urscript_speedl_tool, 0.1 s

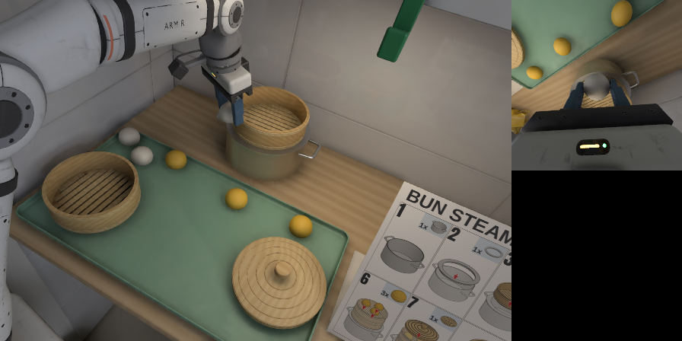R 5 450 600, 17 98 12, -58 0 82, 48. Camera 1432, 9 72 69, 99 -13 0

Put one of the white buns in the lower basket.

speedl(in_tool([-0.163, 0.086, 0.055, 0.15, -0.08, 0.75]), a=5)
rq_move(145)
